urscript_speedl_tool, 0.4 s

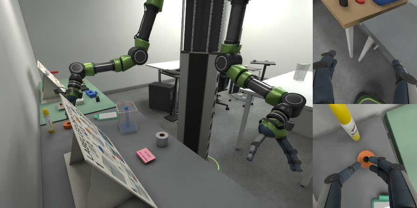R -468 382 765, -32 94 -12, -34 1 94, 18, tips 0 -18 145, 12 17 146, -12 17 146. L 392 400 428, -22 72 -66, -97 -15 16, 126, tips 0 75 145, 12 -74 147, -12 -74 147. Base. Camera 457, 0 39 92, 100 1 0

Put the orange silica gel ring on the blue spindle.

speedl(in_tool([0.003, 0.001, 0.004, -0.01, -0.01, 0.00]), a=5) # right
rq_move(218) # right
set_thumb([0.000, 0.000, 0.000]) # right
set_index([0.000, 0.000, 0.000]) # right
set_middle([0.000, 0.000, 0.000]) # right
speedl(in_tool([0.000, 0.000, 0.000, 0.00, 0.00, 0.00]), a=5) # left
rq_move(0) # left
set_thumb([0.000, 0.000, 0.000]) # left
set_index([0.000, 0.000, 0.000]) # left
set_middle([0.000, 0.000, 0.000]) # left
set_base([0.000, 0.000, 0.000])
